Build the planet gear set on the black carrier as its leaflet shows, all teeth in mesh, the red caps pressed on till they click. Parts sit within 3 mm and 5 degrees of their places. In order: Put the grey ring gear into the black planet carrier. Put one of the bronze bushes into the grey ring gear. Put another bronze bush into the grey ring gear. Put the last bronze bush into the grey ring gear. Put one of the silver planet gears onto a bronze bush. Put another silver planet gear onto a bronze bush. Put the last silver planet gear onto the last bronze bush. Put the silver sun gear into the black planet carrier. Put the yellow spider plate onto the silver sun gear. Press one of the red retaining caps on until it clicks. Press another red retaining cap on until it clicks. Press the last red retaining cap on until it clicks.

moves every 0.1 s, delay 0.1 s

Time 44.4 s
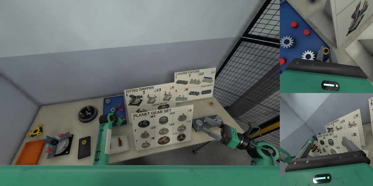C548 R583627312421510561558544569110e596641193 L466695356536582544577500436018e451657240

L448484503500495500500
L445491503500494500500
L445494503500494500500
L445493503500495500500e473501507
L445493503500494500500e472500507
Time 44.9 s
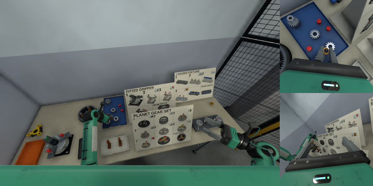C548 R583627312421510561558544569110e597641193 L435688358531582548583500445018e438658243

L444494503500494500500e474499508
L444494503500494500500e475498509
L444493503500494500500e474497509
L444494503500494500500
L448495502500494500500
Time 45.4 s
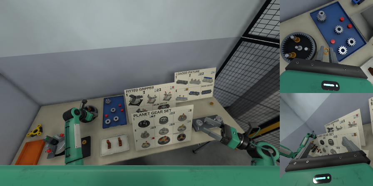C548 R584627312421510561558544569110e597641193 L404685361526582551589499455018e424656249

L459501501500495501500
L472508500500497501500
L487507500
hold
hold
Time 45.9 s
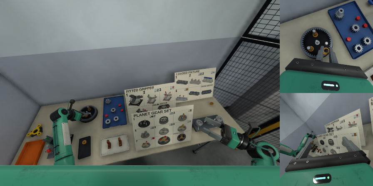C548 R584627312421510561558544569110e597641193 L391687361523582552591500459018e419655251

hold
L500499499
hold
L502500505
L506500514
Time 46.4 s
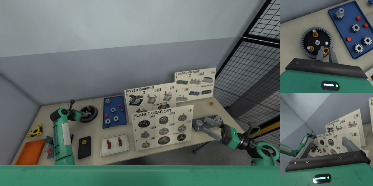C548 R584627312421510561558543569110e597641193 L392688363523582552591500459018e419655252

L509502518
L508505515
L505507509501500500500
L502508503
L500505500
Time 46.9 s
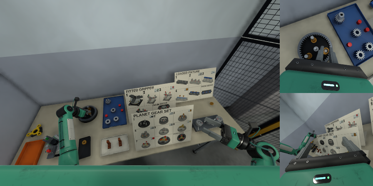C548 R584627312421510561558544569110e597641193 L395691369523582552591500459018e421655257

L500502499
hold
hold
hold
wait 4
L500507499
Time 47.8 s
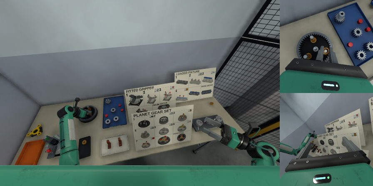C548 R584627312421510561558544569110e597641193 L395692369523582552591500459018e421655257

L500515499
L500518499
L500517499e498500499
L500514499
L500509499
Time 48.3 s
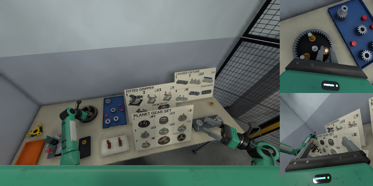C548 R584627312421510561558544569110e597641193 L395700369523582552591500459018e421655256

L500504499
hold
hold
L500500499500500500510
L500500499500500500507
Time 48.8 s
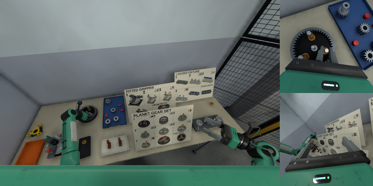C548 R584627312421510561558544569110e597641193 L395702369523582552591500459026e421655257

hold
hold
hold
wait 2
L500486499
L502473498500500500505
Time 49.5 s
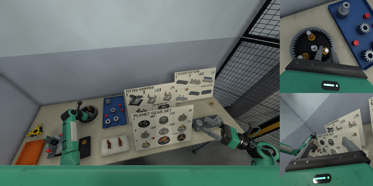C548 R584627312421510561558544569110e597641193 L395698369523582552591500459025e421655256

L513469494
L527473489500501500511
L537486485500502500500
L544500483500502499511
L547508482500502499500e525504478
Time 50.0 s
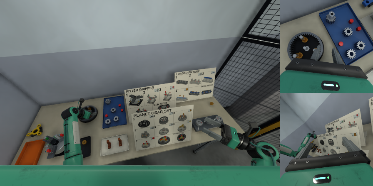C548 R584627312421510561558544569110e597641193 L411690363524582552590500457052e430657249

L546509483500502500510e524503477
L545509482500502500500
L543510483500502500503
L533513487
L520515491500501500500
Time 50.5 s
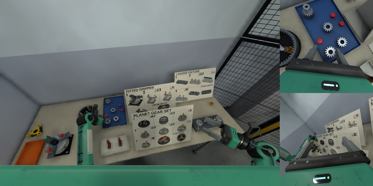C548 R583627312421510561558544569110e597641193 L433696355526582551589500455065e443658238

L508510496
hold
hold
hold
hold
hold
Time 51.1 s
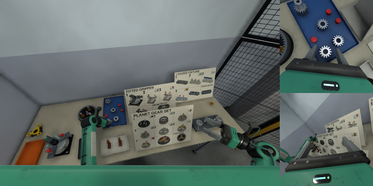C548 R583627312421510561558544569110e597641193 L436698354526582551589500454065e445658237

L499503498500506500494
L499507497500511500500
L498511498500509499500
L499512498
L499508498
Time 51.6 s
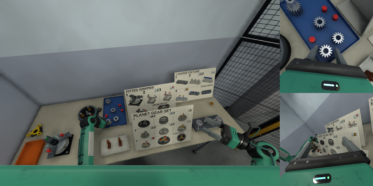C548 R584627312421510561558544569110e597641193 L436703353532582547583500444059e440658237

L500502499
hold
hold
L499499499500500500460
L499499499500500500460
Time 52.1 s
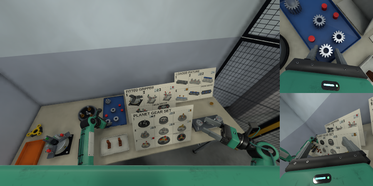C548 R583627312421510561558544569110e597641193 L435704353532582547583500444056e440658237

L500499499500500500460
L500500499500500500490
L500500499500500500490
L499500499500500500490
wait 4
L496486499e495500501
L489473500500499500500e492500502
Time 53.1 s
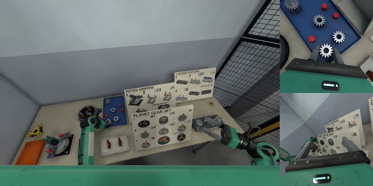C548 R583627312421510561558544569110e597641193 L435702353532582547583500444047e439658237

L474472502500496500500e488500505
L459479503500493500500e484500508
L450485504500491500500e482499509
L447488505501491500500e481498510
L448490504501491500500e480498510
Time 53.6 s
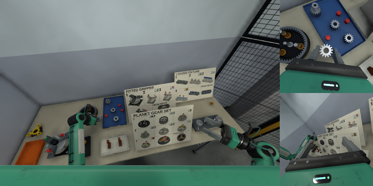C548 R584627312421510561558544569110e597641193 L411691356525582551590500457047e431658241

L448490503500491500500
L448489503500490500500
L448490503500490500500
L449490504500491501500
L450491504500492501500e477494512
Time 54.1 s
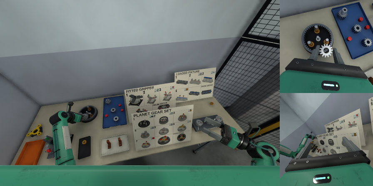C548 R584627312421510561558544569110e597641193 L385687358516582554596500472047e420656248

L462498502500493500500e482495508
L476506500500496500500
L488505500
hold
L501499499
